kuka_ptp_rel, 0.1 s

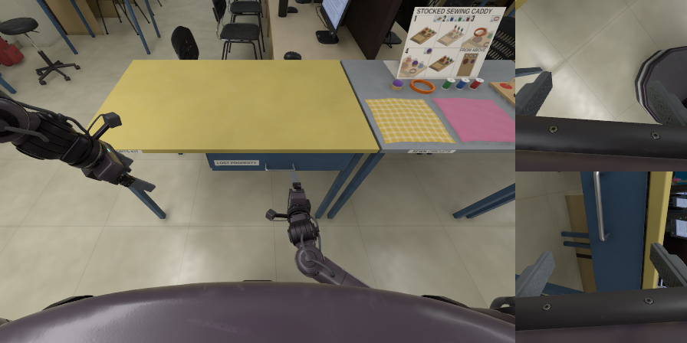R joints -6 27 -50 101 45 -24 -70, 495 -124 95, 91 0 -41, 41 0 91, 110. L joints 79 87 -76 121 -73 4 80, 431 324 289, 25 -23 -94, -69 -72 -1, 110. Torso joints 695. Base. Head 0 55. Camera 125 2 740, 57 0 -82, 0 -100 0

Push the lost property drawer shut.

END
